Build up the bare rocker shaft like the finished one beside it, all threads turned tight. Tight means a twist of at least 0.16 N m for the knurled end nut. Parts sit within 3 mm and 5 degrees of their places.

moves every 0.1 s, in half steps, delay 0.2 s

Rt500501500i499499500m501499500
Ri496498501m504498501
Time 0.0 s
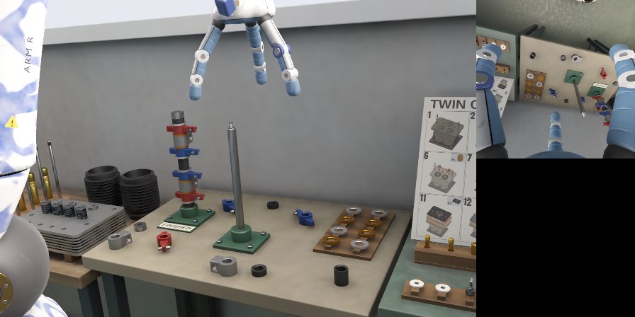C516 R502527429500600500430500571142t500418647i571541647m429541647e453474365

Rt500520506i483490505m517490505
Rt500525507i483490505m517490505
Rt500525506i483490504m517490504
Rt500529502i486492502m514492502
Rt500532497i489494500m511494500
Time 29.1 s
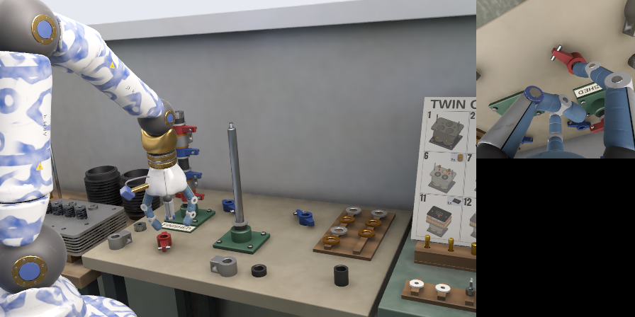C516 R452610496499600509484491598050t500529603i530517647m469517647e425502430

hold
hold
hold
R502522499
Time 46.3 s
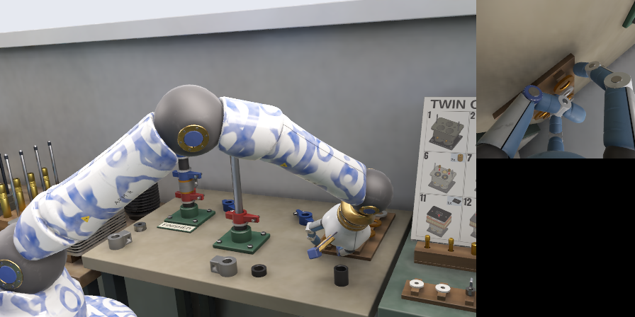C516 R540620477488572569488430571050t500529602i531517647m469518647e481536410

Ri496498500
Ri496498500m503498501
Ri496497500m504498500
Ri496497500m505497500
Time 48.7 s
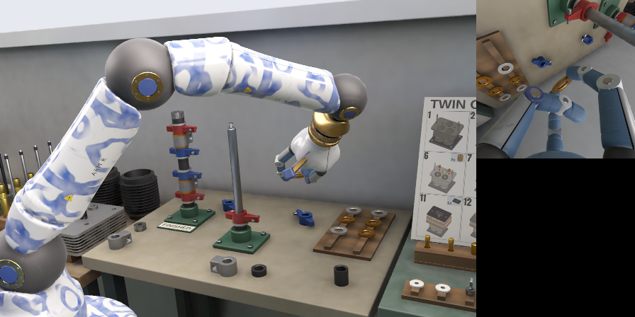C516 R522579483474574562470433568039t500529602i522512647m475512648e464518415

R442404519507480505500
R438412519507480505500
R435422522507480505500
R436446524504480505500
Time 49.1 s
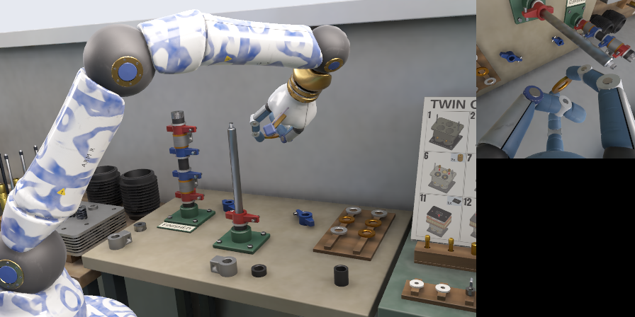C516 R509559487464571561463429560039t500529602i522512647m475512648e458514416

R441474526504482503500
R453498523500486500500
R464510517499490498500
R481512511500494500500
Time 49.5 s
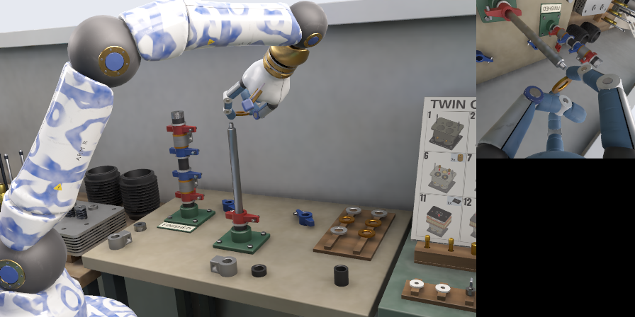C516 R497552492456569557457428554039t500529602i522512647m475512648e453511418

hold
R500500500
hold
R499502498
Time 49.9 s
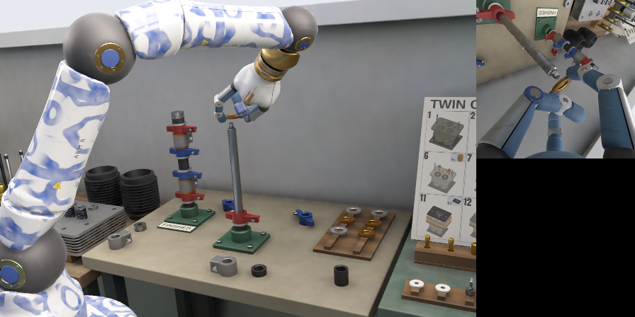C516 R494553493454569556455428553039t500529602i522512647m475512648e453510419

R498512496501500497500
R496520495502500495500
R496522497
R499520498
R502516499
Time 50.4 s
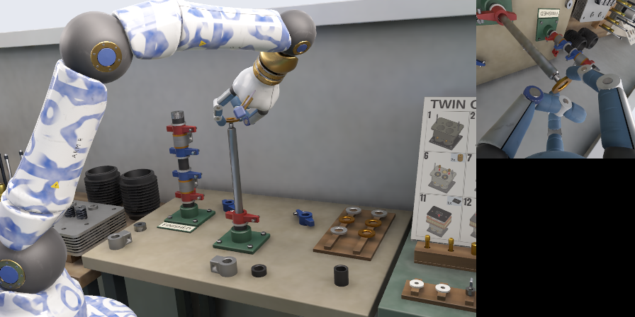C516 R494556493456570556454428552039t500529602i522512647m475512648e451510418

R500510500
R500506500
hold
hold
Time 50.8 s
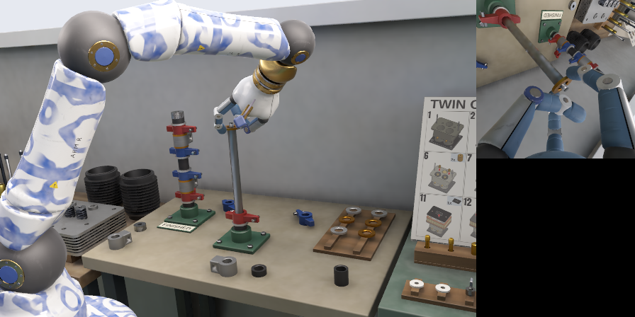C516 R494560493456570556454428552039t500529602i522512647m475512648e451510418

hold
R500504500502500499500
R500510500
R500518500
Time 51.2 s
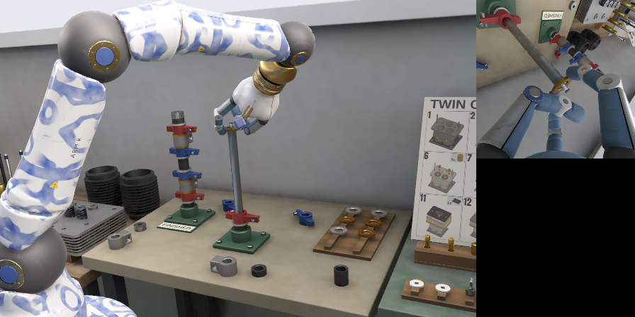C516 R494560493456570556454428552039t500529602i522512647m475512648e451510418

R500530500
R500546500
R500558500
R498572501
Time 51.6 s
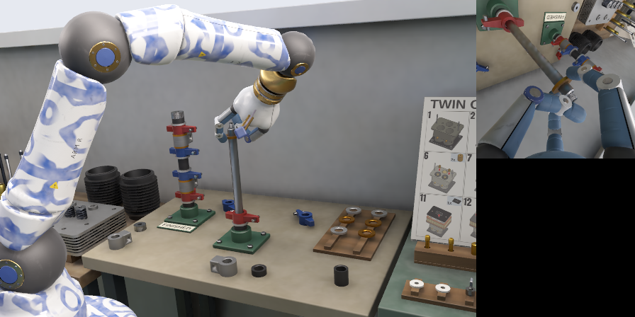C516 R494567493456569557454428552039t500529602i522512647m475512648e452510418

R497580499
R499582498
R500584500
R500586500
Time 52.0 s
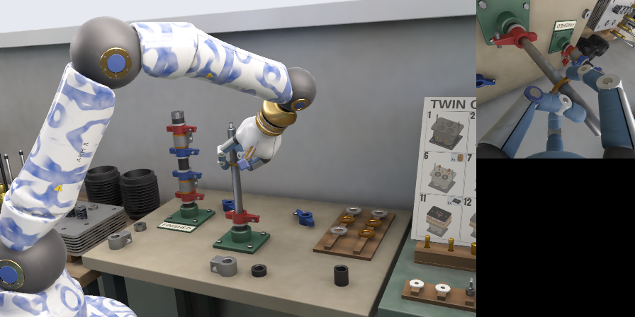C516 R494583493456569557454428552038t500529602i521512647m474512648e457513417

R498582501
R497568499
R499554498
R500538500
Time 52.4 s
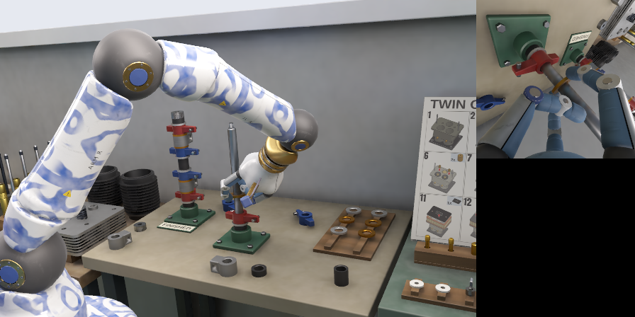C516 R494600493455569557454428552038t500529602i521512646m474511648e463517417

R500524500
R498510501
hold
hold
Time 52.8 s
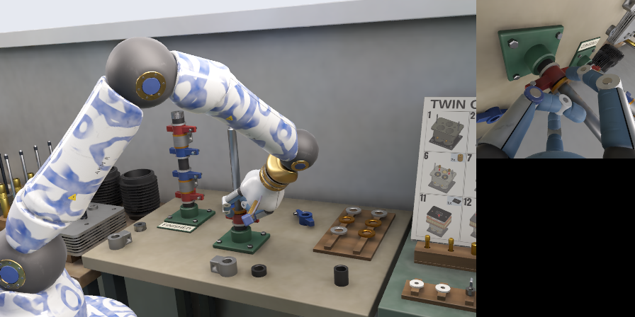C516 R494606493456569557454428552038t500529602i521512646m474511648e466519417

R500500500
Ri503502500m496503500
Ri503502499m496502500
hold
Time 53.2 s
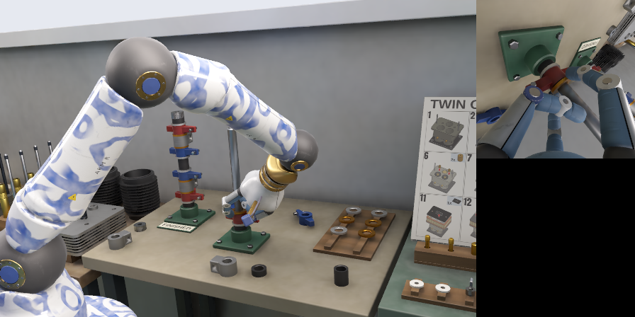C516 R494606493456570557454428552039t500529602i521512647m473512648e466519417

Ri503502499m496502500
Ri505503500m498503499
Ri506503501m499504499
Ri506503501
Rm500502499
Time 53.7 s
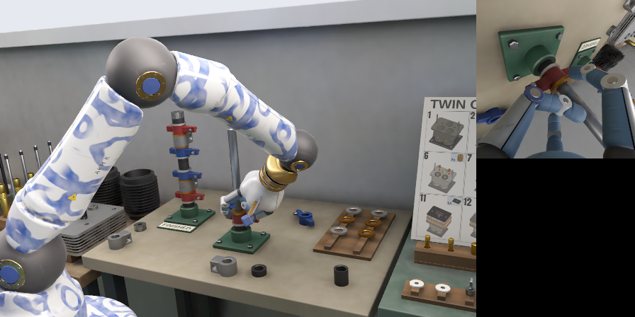C516 R494606493456570557454428552046t500529602i526515646m469515648e466519417

hold
hold
R503494492496506497500
R505490487492514493500
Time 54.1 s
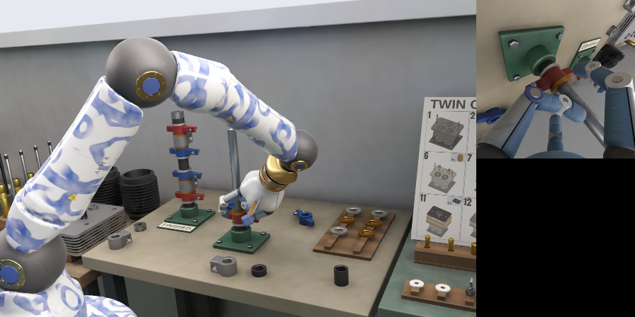C516 R494606493456570557454428552050t500529602i530517646m469517647e466519417

R503486479486520489500
R501484475481524487500
R498486472479528488500
R493486472477528489500
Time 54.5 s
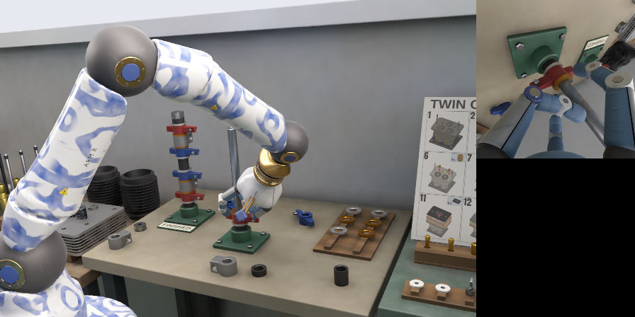C516 R495603489469577555457437564050t500529602i530517646m469517647e457513417

R487490473475528490500
R481492474473526491500
R474494477473526491500
R469496482472526491500
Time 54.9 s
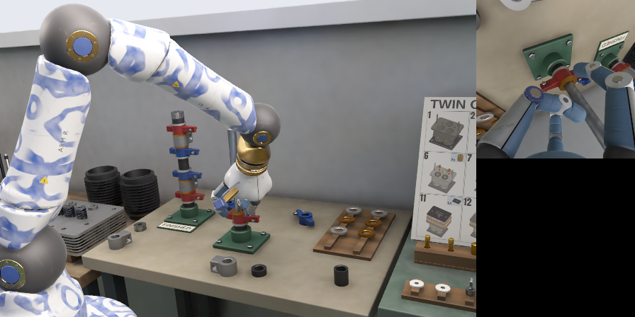C516 R493602483486588545468453582050t500529602i530517646m469518647e441505420

R459500489472526493500
R452504497473526495500
R443508505472526498500
R430510516472528498500
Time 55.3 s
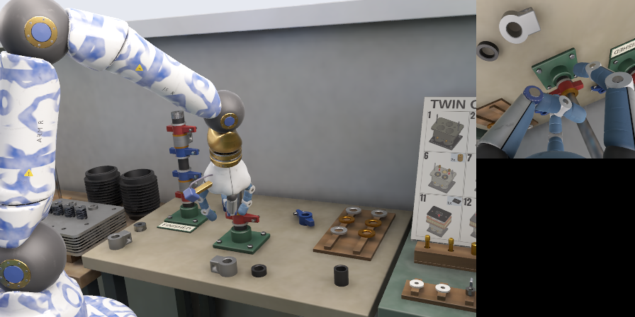C516 R485602480498596529483471594050t500529602i530517646m469518647e428502423

R415514527474528501500
R404516535477528502500
R400516541484526503500
R398512542490524503500
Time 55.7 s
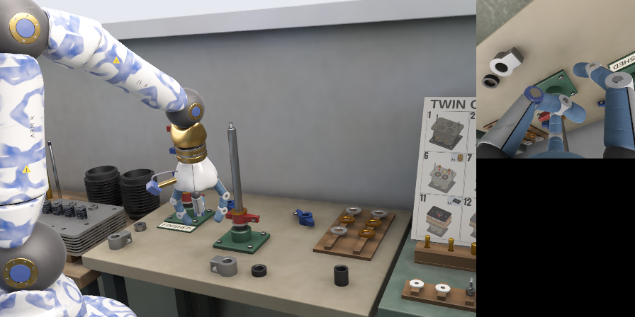C516 R468605484502599511503489599051t500529602i530517646m469518647e421501425

R396508541496522502500
R397506540501522502500
R396506537508522503500
R396508532513520500500
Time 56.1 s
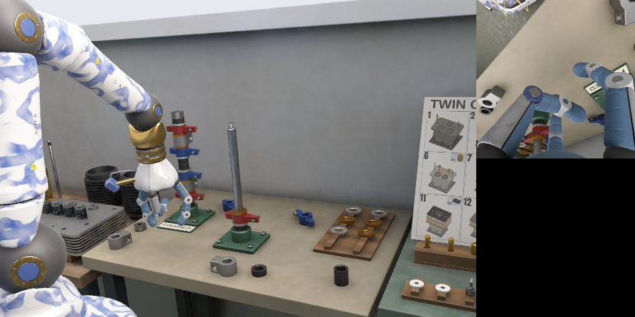C516 R446607493503600506519493598050t500529602i530517646m469518647e418501426

R400510523519516498500
R409514519521514497500
R430516511517510498500
R452514507513508500500
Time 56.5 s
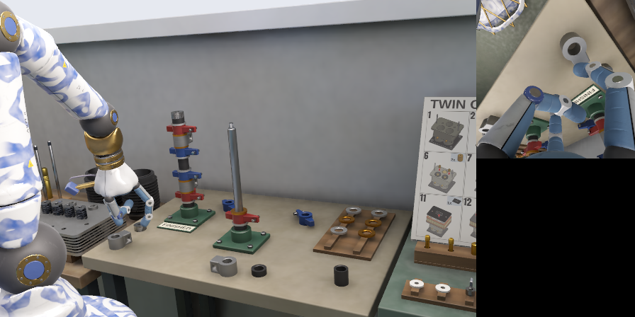C516 R426610499507598517530482593051t500529602i530517646m469518647e409501423

R478508504509504500500
R492502502
hold
hold
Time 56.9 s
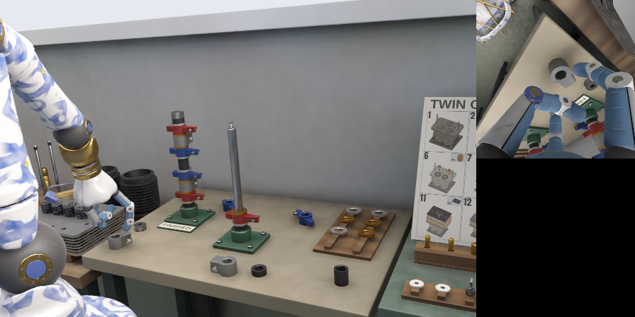C516 R419611500509597523533475591050t500529603i531517646m469518647e407501422

hold
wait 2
R503500501
hold
hold
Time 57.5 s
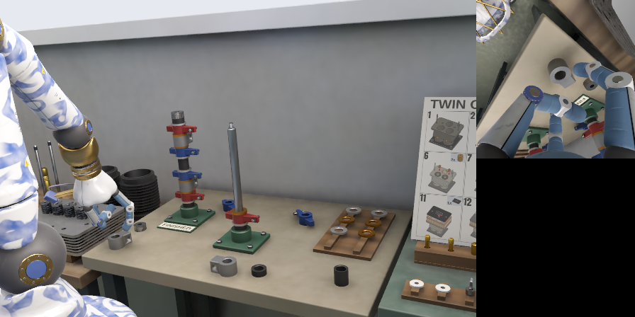C516 R419611500508597523533476591050t500529602i531517646m469518647e407501422

R500500500
hold
R499512498
R499532498
R499540498
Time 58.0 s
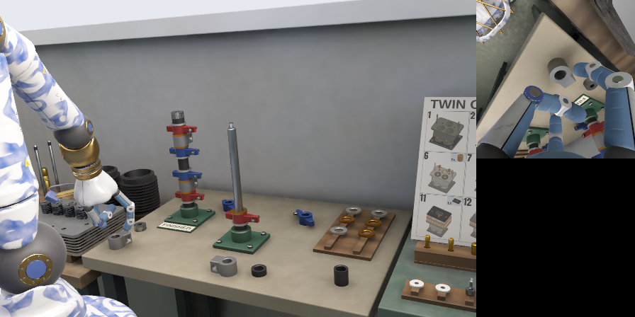C516 R419612500509597523533476591051t500529602i531517646m469518647e408501423

R497534499
R497520499
hold
R500502500
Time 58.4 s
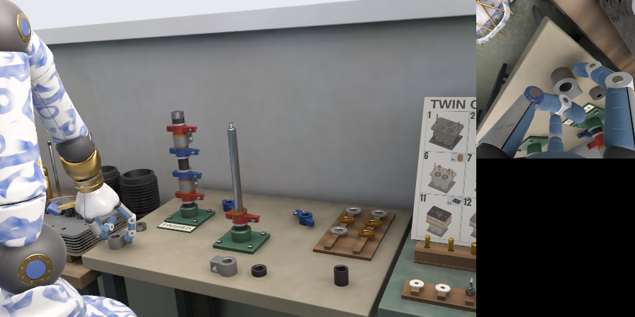C516 R419619500509597523533476591050t500529602i531517646m469518647e415501428

hold
hold
Ri493496501m507496501
hold
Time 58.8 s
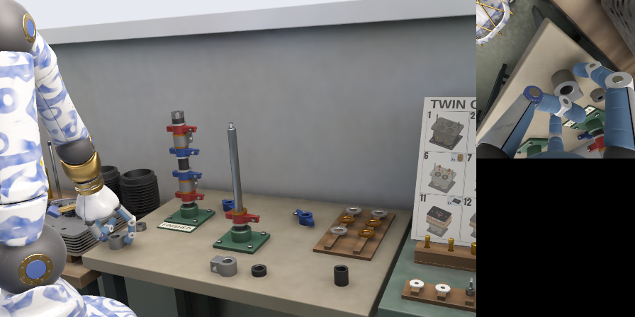C516 R419620500509597523533475591051t500529602i531517646m469518647e415501428

Ri493496501m508496501
Ri491495500m509495500
Ri492495499m510495499
Ri490495499m511495498
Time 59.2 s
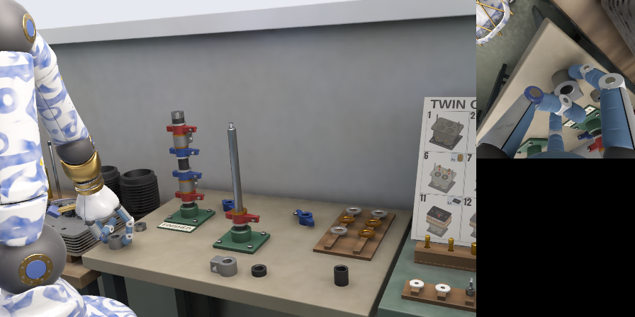C516 R419620500509597523533475591041t500529602i524514648m476514648e415501428

Ri489495497m511495497
Ri489497497
Ri489497497m510497497
hold
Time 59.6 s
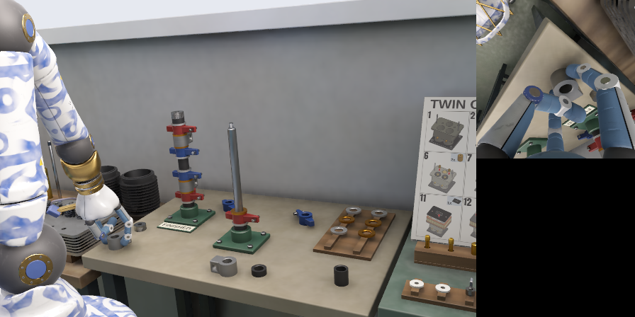C516 R419619500509597523533475591037t500529602i523511649m477511649e415501428

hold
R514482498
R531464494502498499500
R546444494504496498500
